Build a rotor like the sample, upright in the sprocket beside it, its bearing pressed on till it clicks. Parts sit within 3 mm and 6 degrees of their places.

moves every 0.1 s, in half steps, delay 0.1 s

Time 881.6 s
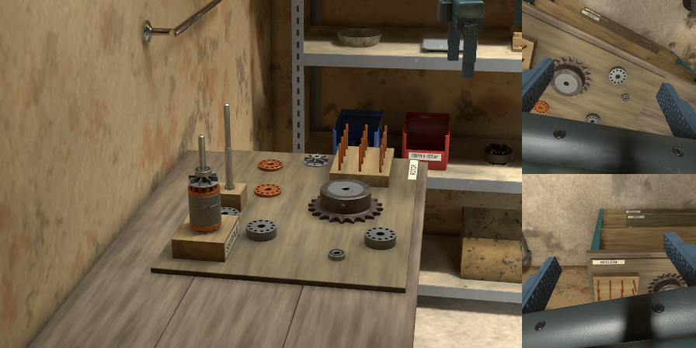C522 R636604700501600500502500400110e667562768 L588607638500600500501500400110e629569577

hold
R500494500 L500494500
R500482500e500484500 L500482500e500484500
R500474500e500470500 L500474500e500472500
R500478500e500472500 L500478500e498474499
R500490500 L500490500
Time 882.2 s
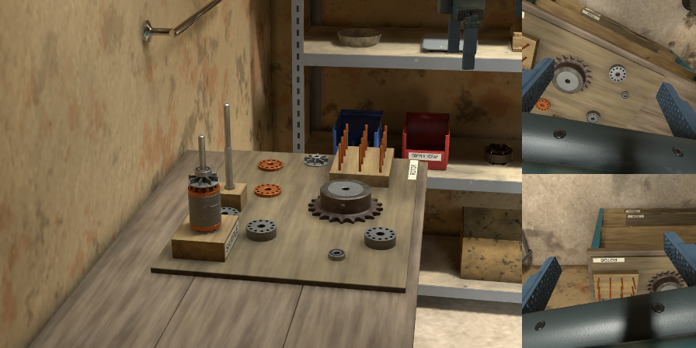C522 R636599700501600500502500400110e667559768 L588603638500600500501500400110e629565577

hold
L500500500
hold
hold
B503500496
B511498486
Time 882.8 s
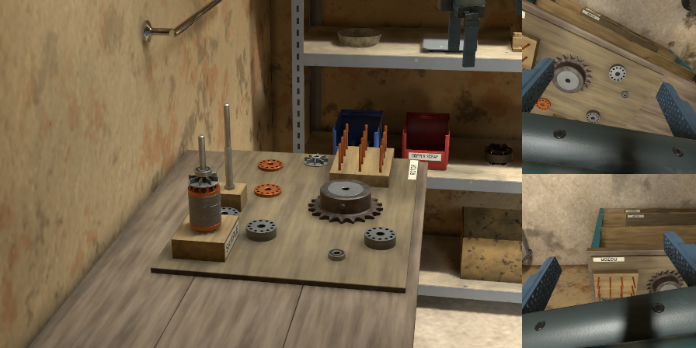C522 R636599701501600500502500400110e667557768 L588602638500600500501500400110e629564577

B523496471
B534494457
B543492445
B550490436
B554488431
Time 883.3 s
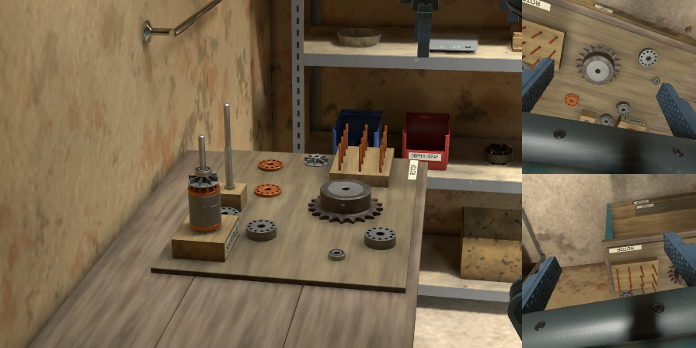C522 R628599714500600500486500401110e668557775 L570602660500600500485500401110e606564590

B554488430
B552489433
B547490439
B540492448
B531494460
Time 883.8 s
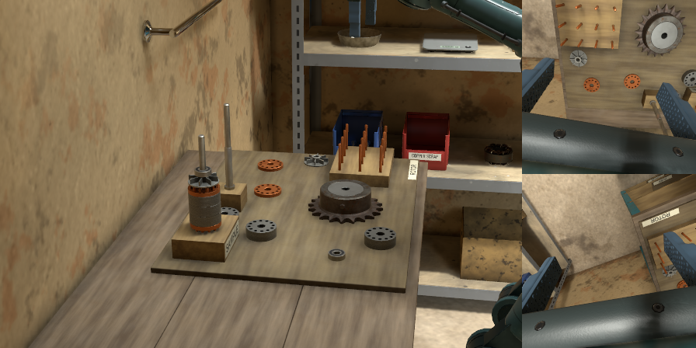C522 R618599741501600500462500408110e672557789 L549602703500600500461500408110e566564627

B520497475
B508499489
hold
hold
hold
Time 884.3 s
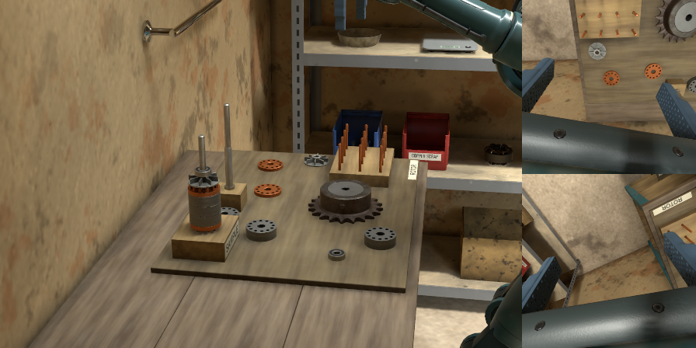C522 R617599747501600500456500410110e675557793 L546602714500600500455500411110e554564641

hold
hold
hold
hold
L492500499503494499500
L471498496505478498500
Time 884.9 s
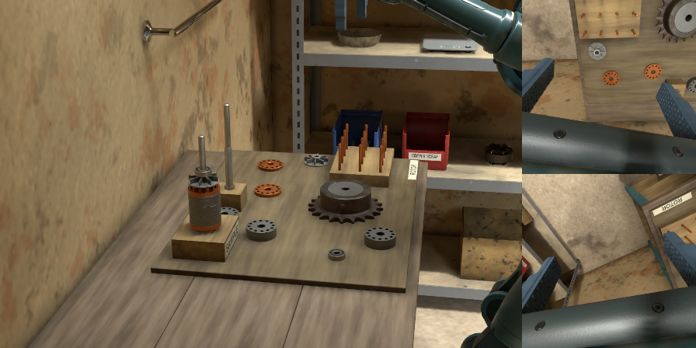C522 R617599747501600500456500410110e675557793 L545602714500600500455500410110e554564640

L440498491511456496500e489518486
L410502482515432491500e483528479
L383508464517412486500e481534470
L362516441518396484500e478542462
L350528419517384481500e479542458
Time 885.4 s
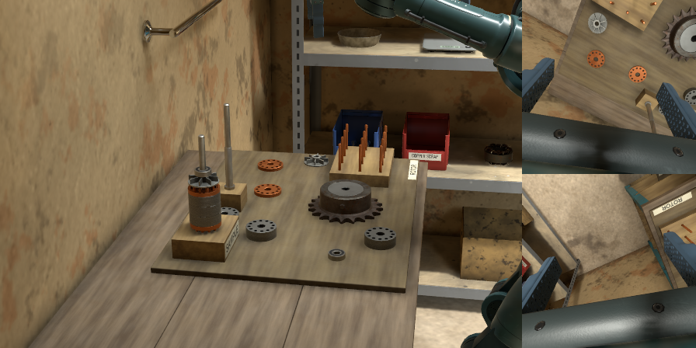C522 R617599747501600500456500410110e675557793 L522603708504599514515513402110e551570636

L351540397514380478500e482546457
L363550379510382476500e484544456
L384558370506390476500e491538457
L408556376504406480500e493534462
L435546395503426484500e496528470
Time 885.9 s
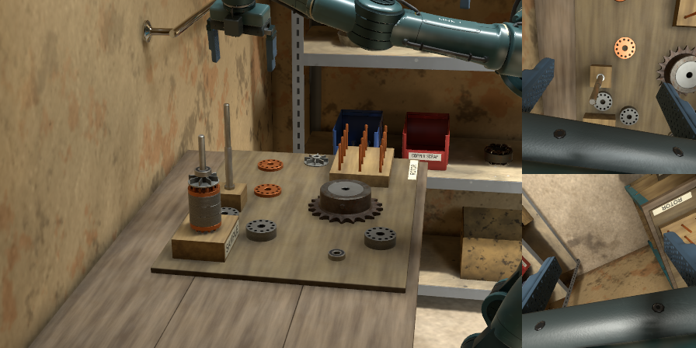C522 R617599747501600500456500410110e675557793 L485615677502596528596507471110e546581624

L459534425500448489500
L481518463498474495500
L494504489498492499500
hold
hold
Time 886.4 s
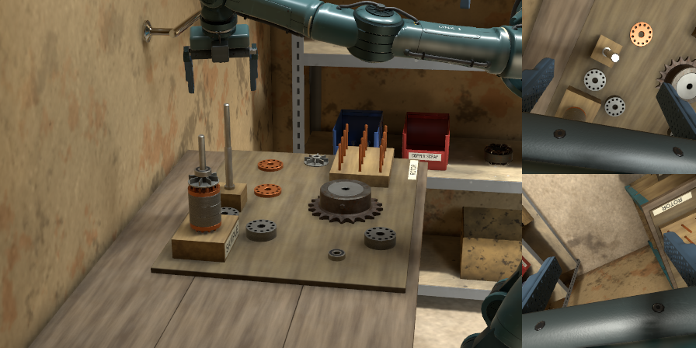C522 R617599747501600500456500410110e675557793 L477622663499596529600500504110e546586620

L505526518499502502460
L507550534501502503460
L505556528502500501460
L504550517502500501460
L503548508500500500460
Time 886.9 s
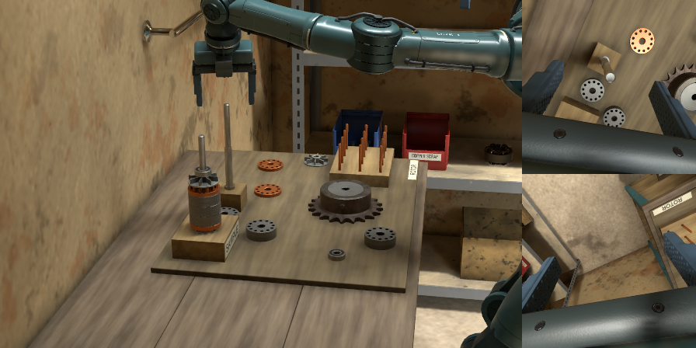C522 R617599747501600500456500410110e675557793 L478631669498595530600501504088e545590618

L501542503500500500460
L500524500500500500462
L498508499
hold
L500500500500500500460
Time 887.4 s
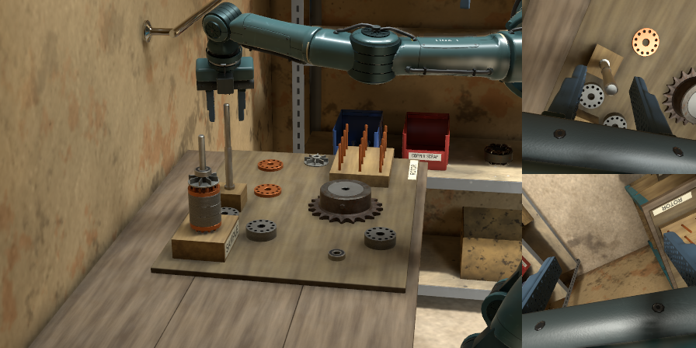C522 R617599747501600500456500410110e675557793 L478639669498595530600501504043e545594617

L500500500500500500462
hold
hold
hold
hold
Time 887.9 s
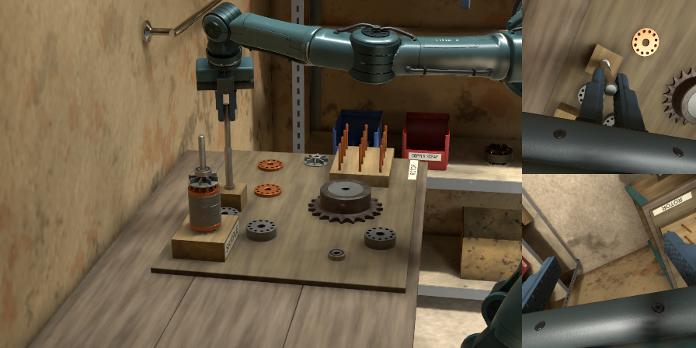C522 R617599747501600500456500410110e675557793 L479639669498595530600501504012e545594617

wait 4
L500464500
L504428500
L525414498
L548426495
L570456489
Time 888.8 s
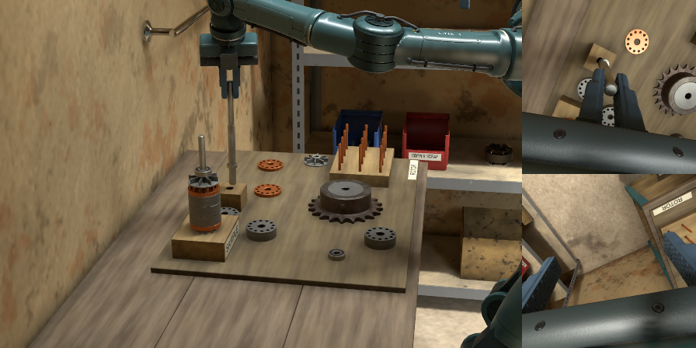C522 R617599747501600500456500410110e675557793 L482625669498596529600501504012e546589615

L588482489
L599496489
L604500487
L606502488
L608504488
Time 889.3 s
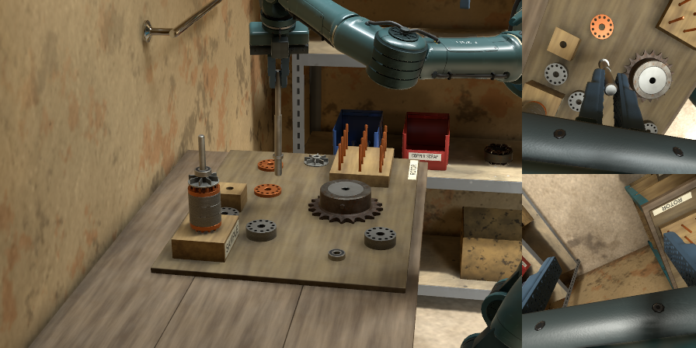C522 R617599747501600500456500410110e675557793 L508621665498595530600501504012e552590593

L608508488
L606512488
L592514490e530500456
L574516491
L544510495
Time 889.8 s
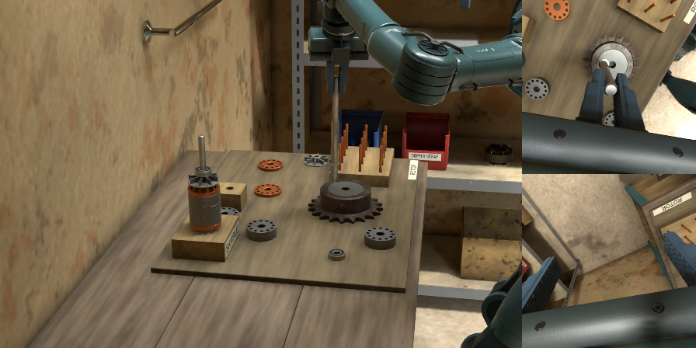C522 R617599747501600500456500410110e675557793 L535624662498595530600501504012e561592578

L516504498
hold
hold
L499508502
L499516502
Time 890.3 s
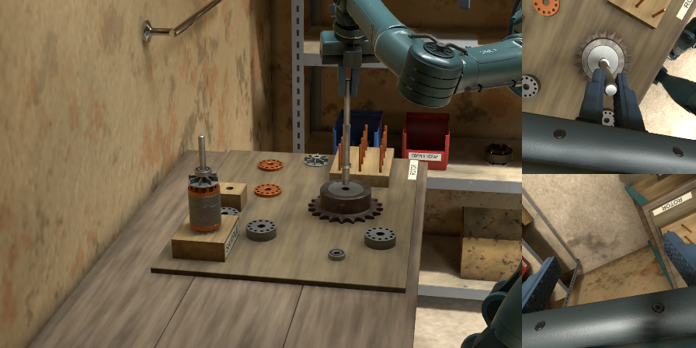C522 R617599747501600500456500410110e675557793 L539625662499595530600500504012e562592576

L500518500
L498520499
L500532500
L500542500
L500536500
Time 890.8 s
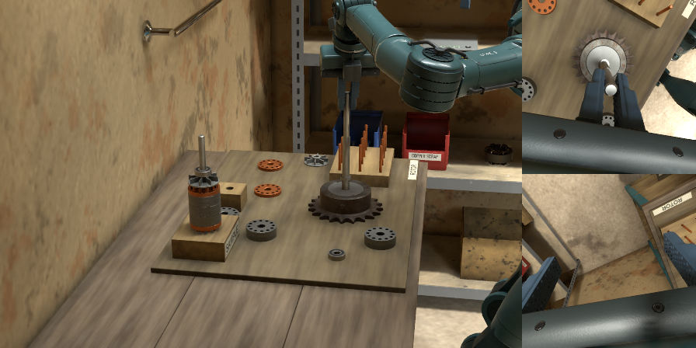C522 R617599747501600500456500410110e675557793 L539633662499595530600500504012e563594575

L501526498
L501512498
hold
hold
L500506500498500499529
hold
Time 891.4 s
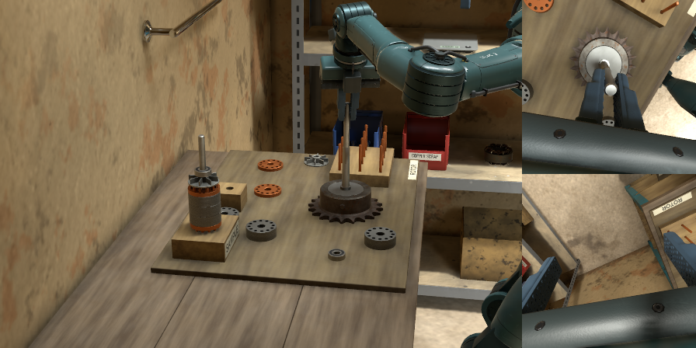C522 R617599747501600500456500410110e675557793 L539637662499595530600500504012e563596574

hold
hold
hold
hold
L498494499
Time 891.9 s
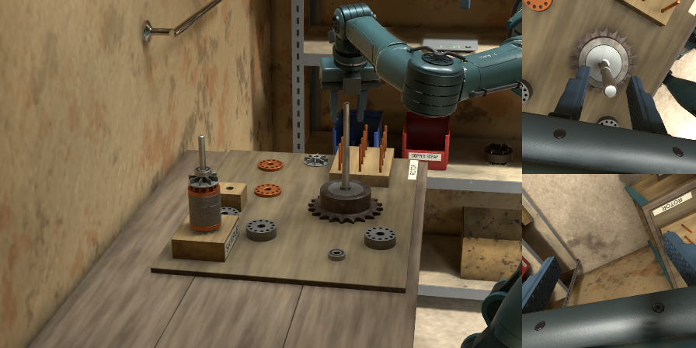C522 R617599747501600500456500410110e675557793 L539638662499596529600500504041e563596574

L498464490
L494438484502498501534
L462446507508492501500
L428468540515486500500
L411488559519482502500
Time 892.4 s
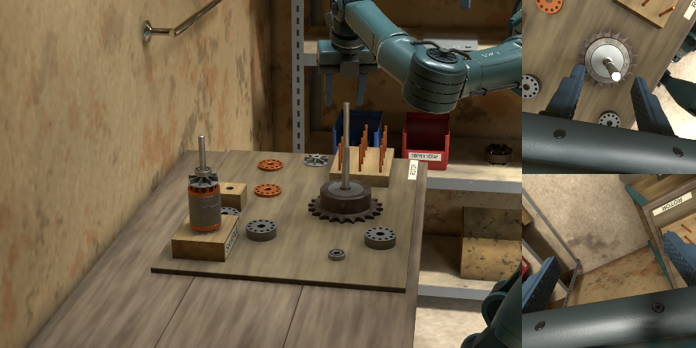C522 R617599747500600500456500410110e675557793 L535628661497595532600501506055e563594575

L406500564520480504500e470496544
L411522559522478505500e475508537
L419546554524476506500e481524529
L436574542523476508500e491530511
L452592529522478510500e499538502
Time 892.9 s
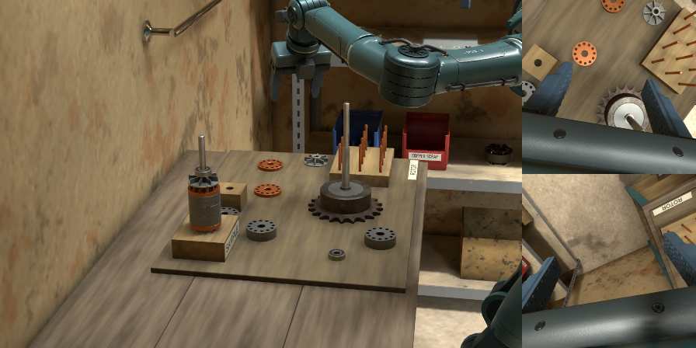C522 R617599747500600500456500410110e675557793 L511631677488587549597500526075e555596586

L467602520520478509500
L476606516518480508500
L479606513518480510500
L480606511518480510500
L484590511516484509500
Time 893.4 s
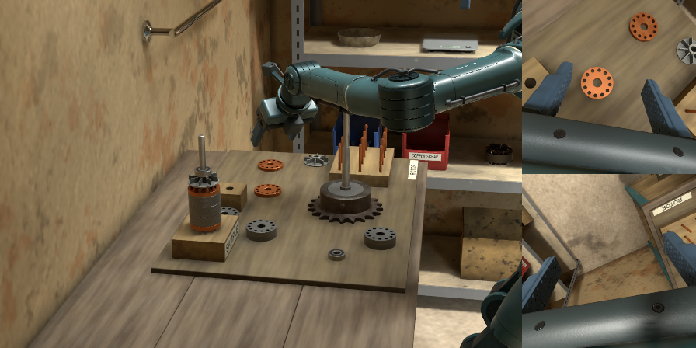C522 R617599747501600500456500410110e675558793 L501658683470575559589500545075e555607586

L488572508512488507500
L494540504
L500514500502498501500
hold
hold
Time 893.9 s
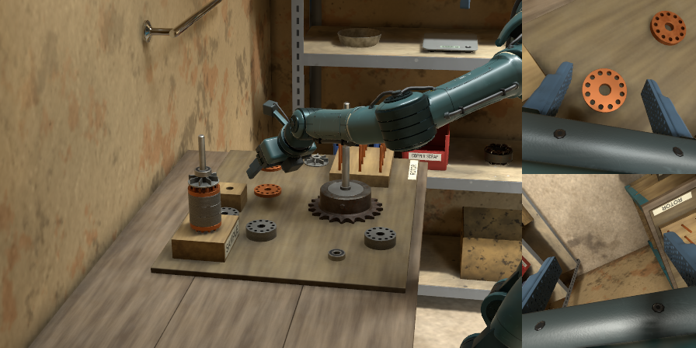C522 R617599747501600500456500410110e675558793 L499674685461568562585500553075e556615588

L497524507
L494548513
L498552510
L498540504502500501500
L500524500e499504508
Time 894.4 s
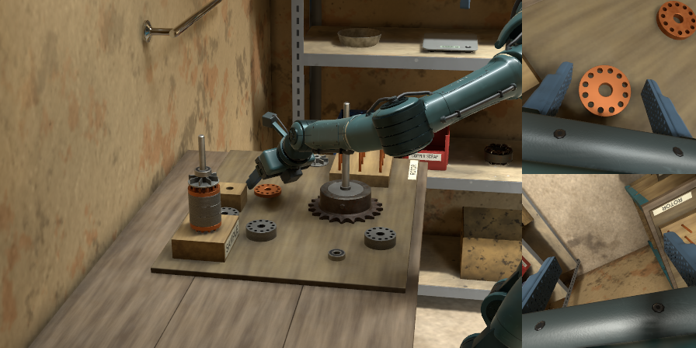C522 R617599747501600500456500410110e675558793 L498682687461568562585500553075e555619591

L500508500
hold
hold
L500500500500500500460
L500500500500500500460
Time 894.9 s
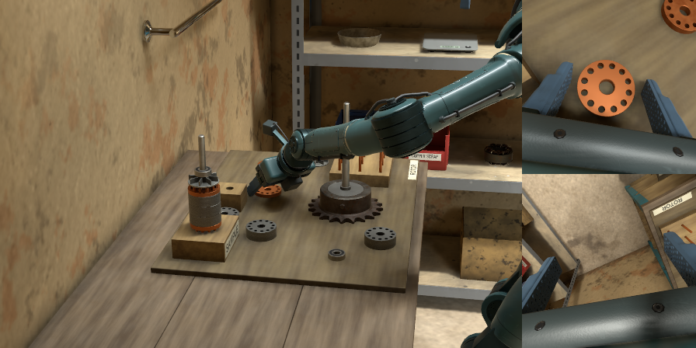C522 R617599747501600500456500410110e675557793 L498685687461567563585500553075e555619592

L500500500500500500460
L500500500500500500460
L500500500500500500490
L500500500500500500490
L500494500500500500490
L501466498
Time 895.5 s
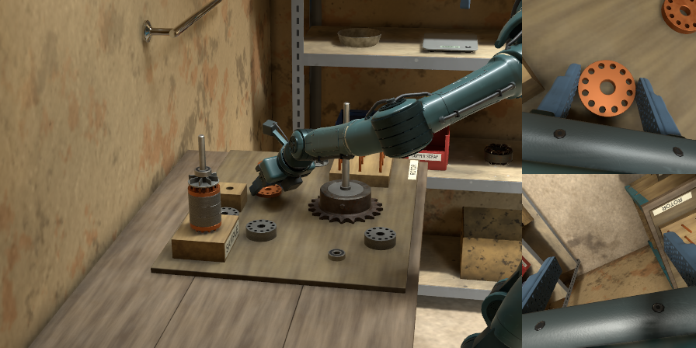C522 R617599747501600500456500410110e675557793 L498685687461567563585500553059e555619592

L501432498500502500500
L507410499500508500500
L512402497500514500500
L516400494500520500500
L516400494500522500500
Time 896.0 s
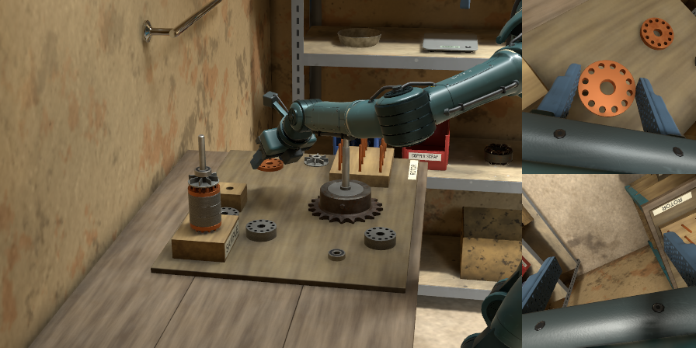C522 R617599747501600500456500410110e675557793 L499667687465568565588500548059e556612587

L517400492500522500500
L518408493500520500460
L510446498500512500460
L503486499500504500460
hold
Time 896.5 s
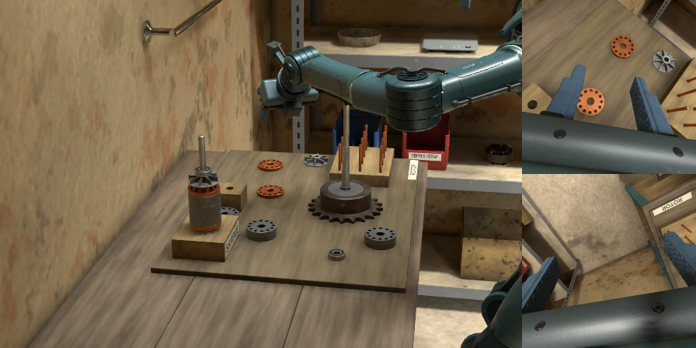C522 R617599747501600500456500410110e675557793 L504643685476567570595501532049e557605582

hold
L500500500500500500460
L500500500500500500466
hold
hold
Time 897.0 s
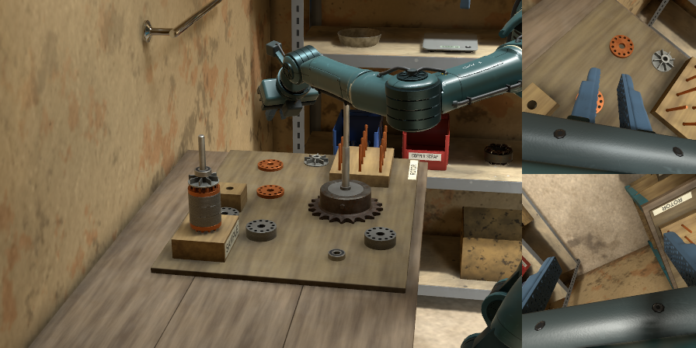C522 R617599747501600500456500410110e675557793 L504643685477567570595500531016e557605582

hold
L498526499500494500540
L494554499500488500540
L492572499500484500540
L492582499500482500540
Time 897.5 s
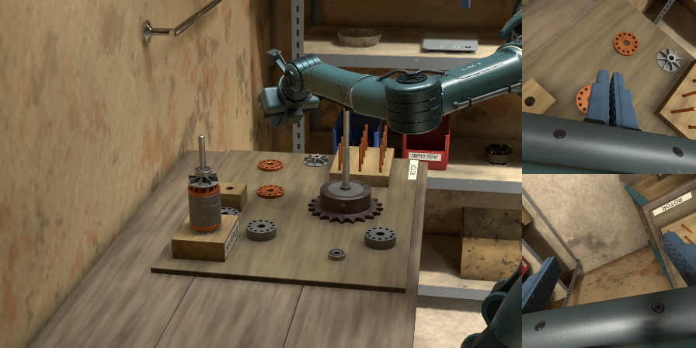C522 R617599747501600500456500410110e675557793 L503649685474567569594500535008e558606583

L492582499500480500540
L492580499500482500540
L492568499500484500540
L495550498500488500500
L498526499500494500500
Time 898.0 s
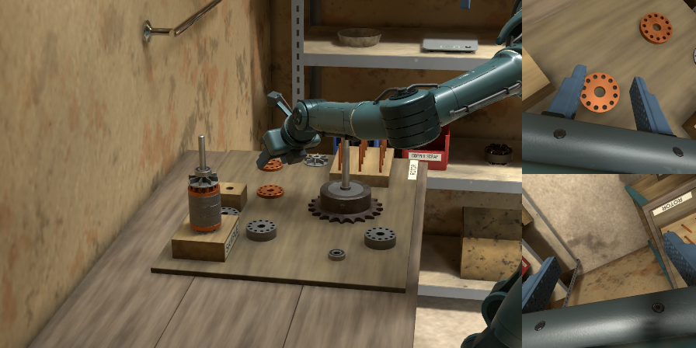C522 R617599747501600500456500410110e675557793 L501670684463568564586500551053e557614585

L498508499
hold
hold
L496524505
L492548508e494516519
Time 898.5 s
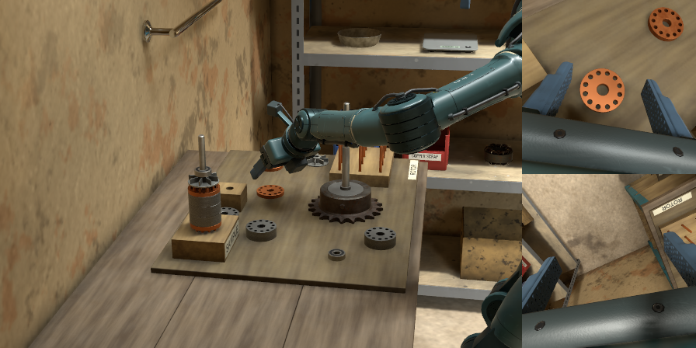C522 R617599747501600500456500410110e675557793 L500674684461568563585500553075e557615586

L495554507e493516521
L498542504
L501522503
L500506500
hold
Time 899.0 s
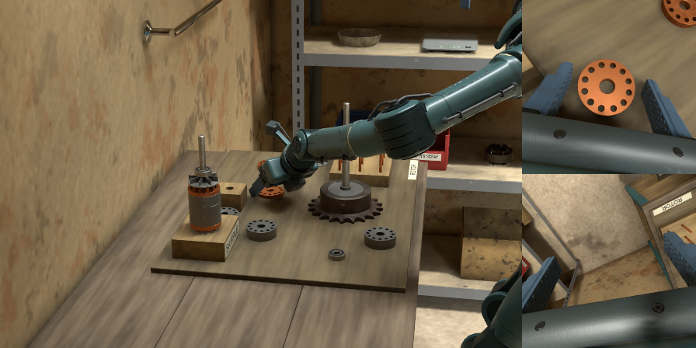C522 R617599747501600500456500410110e675557793 L499685686461568563585500553075e556619590

L500500500
L500500500501500498460
L500500500501500498460
L500500500500500500460
L500500500500500500460
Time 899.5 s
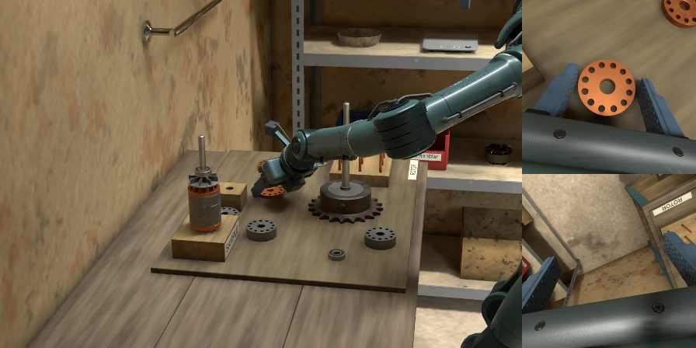C522 R617599747501600500456500410110e675557793 L499685686462568563585499553060e556619590

L500500500500500500490
L500500500500500500490
L500494500500500500490
L500468500
L500434500500502500500
L506412496500508500500
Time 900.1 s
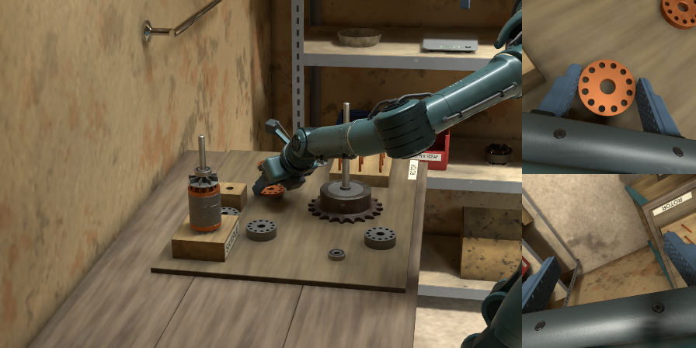C522 R617599747501600500456500410110e675557793 L499682686462568563585499553059e556618590

L511402496500514500500
L513400495500518500500
L515402496500520500500
L518402495500522500500
L518400495500522500500
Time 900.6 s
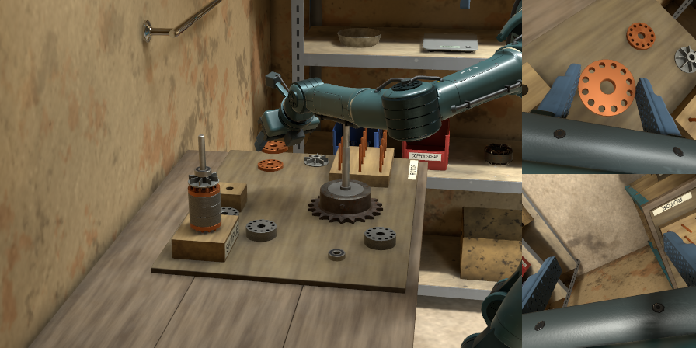C522 R617599747501600500456500410110e675557793 L502656684470568567591499541059e557608583

L519402491502522501500e506468485
L525406489502522501500
L539414480500524500500
L555426470500528500500
L571448459500528500500
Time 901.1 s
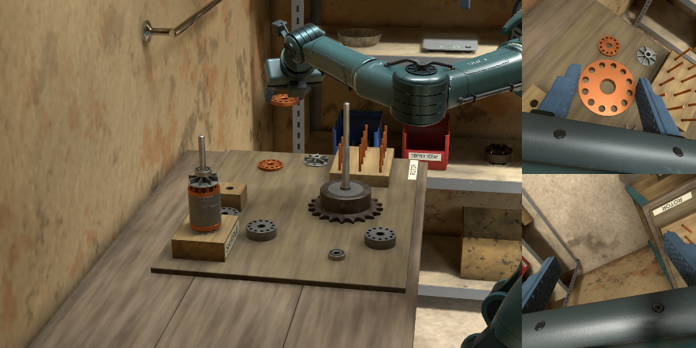C522 R617599747501600500456500410110e675557793 L509630681485568572598500520059e560601579

L580474452501526498500
L586496448501524498500
L585510450500522500500
L574514456498518499500
L557514466498514499500
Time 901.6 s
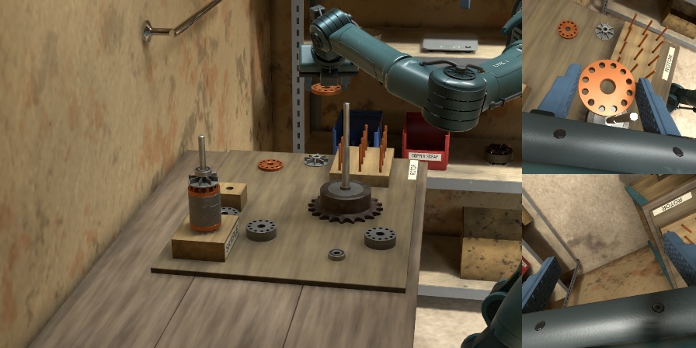C522 R617599747501600500456500410110e675557793 L531623668502567574600500496059e572599566

L530510481501508498500
hold
hold
hold
L499516502498500499500
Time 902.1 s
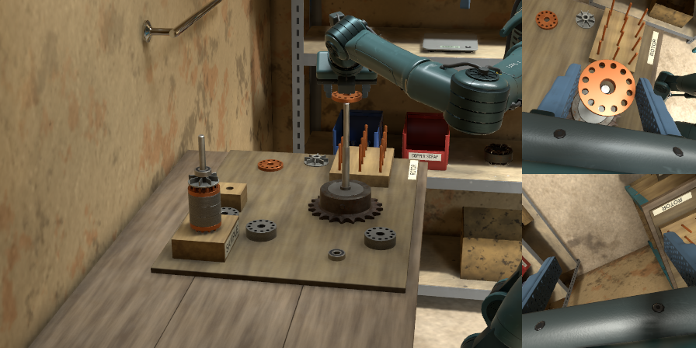C522 R617599747501600500456500410110e675557793 L539625663508567573599500489059e577599561

L499536502
L499558502
L500576500
L501586498
L501588498
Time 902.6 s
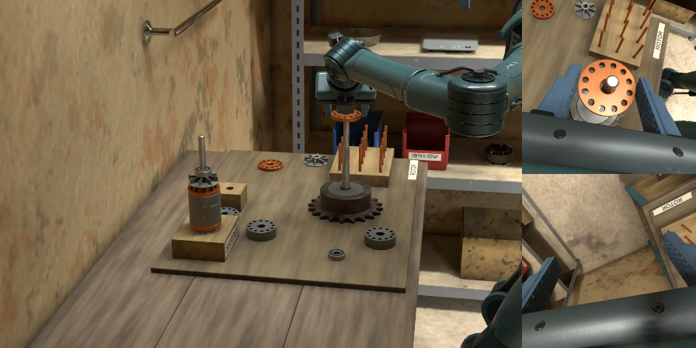C522 R617599747501600500456500410110e675557793 L539637663508568573599499489059e577600561

L500582500
L500576500
L501582498
L501586498
L501568498e486510511
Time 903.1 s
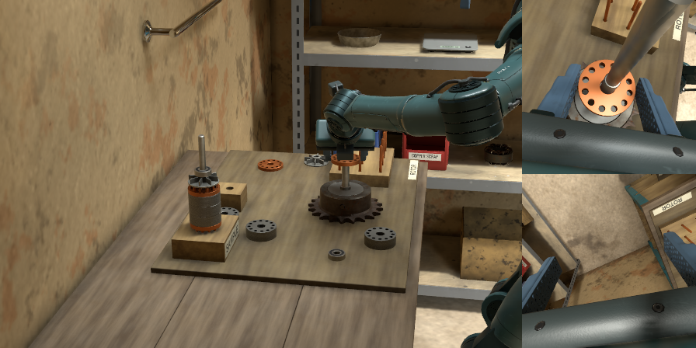C522 R617599747501600500456500410110e675557793 L539661663508568573599499490059e576604563

L500542500
L500518500
L501506498
hold
hold
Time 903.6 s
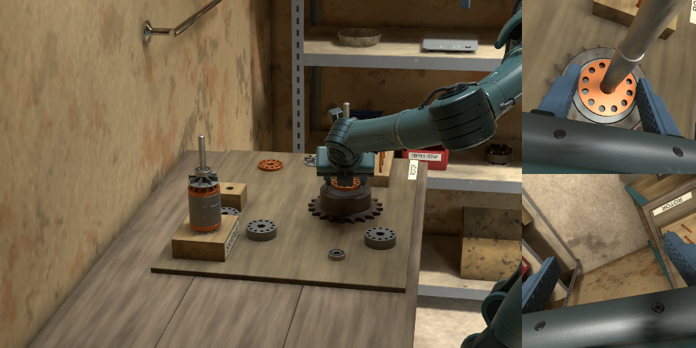C522 R617599747501600500456500410110e675557793 L539672663508568573599499490059e574606565

L500500500500500500515
hold
hold
hold
L500496496
